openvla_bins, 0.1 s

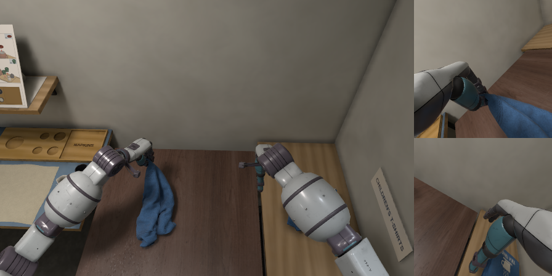R 201 124 1189, 2 66 75, 11 -75 65, 119, tips 21 -14 152, 30 130 154, 6 130 155. L -243 92 1319, 12 47 88, -39 83 -39, 0, tips 21 -46 154, 31 -64 155, 6 -60 154. Base. Camera 1218, -2 -66 -75

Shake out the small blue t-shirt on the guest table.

128 128 128 128 128 128 255 128 128 128 128 128 128 128 128 128 129 127 142 123 126 130 0 128 128 128 128 128 128 128 128 128 128 128 128
